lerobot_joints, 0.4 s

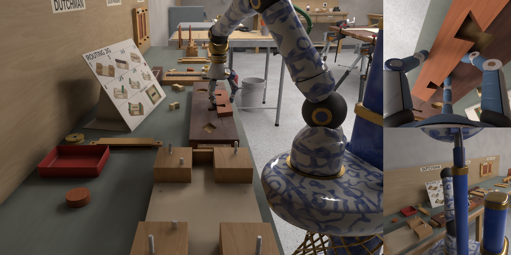R joints 44 28 -38 98 17 61 -69, 186 -438 59, -3 1 -100, 95 -32 -4, 62, tips 0 -47 147, 31 18 145, -29 19 146. Torso joints 444. Base. Camera 625 645 444, -26 -88 -40, -96 29 -1
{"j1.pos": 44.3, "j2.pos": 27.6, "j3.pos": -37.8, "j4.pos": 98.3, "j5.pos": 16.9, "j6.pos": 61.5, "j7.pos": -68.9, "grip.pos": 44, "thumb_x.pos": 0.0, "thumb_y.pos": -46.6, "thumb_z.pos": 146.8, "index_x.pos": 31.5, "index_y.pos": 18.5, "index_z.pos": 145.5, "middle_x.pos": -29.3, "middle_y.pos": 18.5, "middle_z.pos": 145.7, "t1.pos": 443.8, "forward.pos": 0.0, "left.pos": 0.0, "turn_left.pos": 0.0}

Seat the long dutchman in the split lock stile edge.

{"j1.pos": 44.3, "j2.pos": 27.7, "j3.pos": -37.8, "j4.pos": 98.4, "j5.pos": 16.9, "j6.pos": 61.3, "j7.pos": -68.9, "grip.pos": 46, "thumb_x.pos": 0.0, "thumb_y.pos": -48.7, "thumb_z.pos": 146.8, "index_x.pos": 33.4, "index_y.pos": 19.8, "index_z.pos": 145.4, "middle_x.pos": -31.2, "middle_y.pos": 19.8, "middle_z.pos": 145.5, "t1.pos": 443.7, "forward.pos": 0.0, "left.pos": 0.0, "turn_left.pos": 0.0}
